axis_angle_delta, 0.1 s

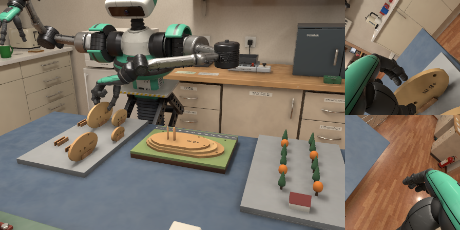R 431 -392 324, 0 -1 -100, 100 0 0, 96, tips 15 -12 123, 21 106 124, 4 106 125, -13 107 122, -28 104 102. L 450 31 97, 25 -29 -93, 8 96 -28, 42, tips 15 -19 125, 23 -76 125, 6 -75 126, -10 -40 66, -21 -39 60. Base. Camera 1371 673 453, -87 -34 -35, -36 93 -2

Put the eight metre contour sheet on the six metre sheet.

right position: 0.0 0.0 0.0
left position: 0.0 0.0 -0.4; rotation: -0.58 -0.78 0.23 0.2; gripper: 4.1; thumb: 0.0 0.0 0.0; ring: 0.0 0.0 0.0; little: 0.1 0.0 0.0
base: 0.0 0.0 0.0
